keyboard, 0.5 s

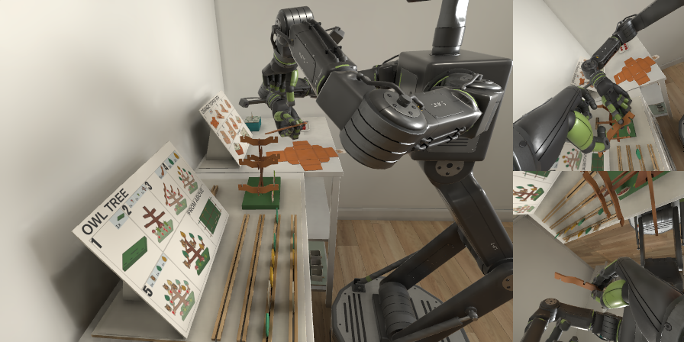R 84 253 778, 25 -21 -94, 17 97 -17, 0, tips 15 40 124, 24 53 126, 6 53 125, -10 42 56, -22 41 51. L 64 185 767, -2 99 13, 20 13 -97, 22, tips 17 -21 107, 17 -73 108, 6 -44 74, -10 -40 66, -22 -39 60. Base. Camera 554, -3 44 90, 100 7 0

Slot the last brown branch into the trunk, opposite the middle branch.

R> d12 r7 w12 k17 e7 j5 L> d22 r29 w16 i6 e13 j12
